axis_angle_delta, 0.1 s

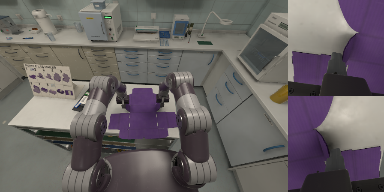R 523 -185 63, 1 -2 -100, -5 -100 2, 0. L 534 122 62, 1 3 -100, -5 -100 -3, 0. Base. Camera 21 -6 815, 63 -4 -77, -7 -100 0

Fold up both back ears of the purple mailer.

right position: -0.1 0.0 0.0
left position: 0.0 0.0 0.0; rotation: -0.81 0.17 -0.57 0.1; gripper: 0.0
base: 0.0 0.0 0.0
